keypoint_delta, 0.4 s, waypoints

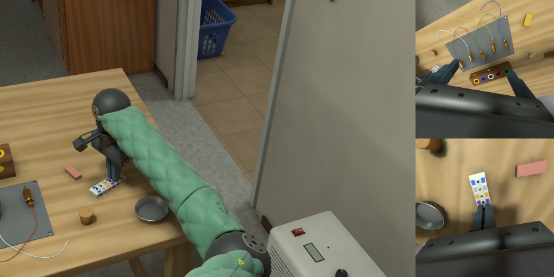R -162 932 1015, 0 100 0, -75 0 66, 4. L -495 681 829, 0 100 0, -99 0 17, 110. Camera 1760, 5 62 79, 100 -8 0

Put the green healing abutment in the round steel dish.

R499492500504501497497501503 L500500500500499500500500500
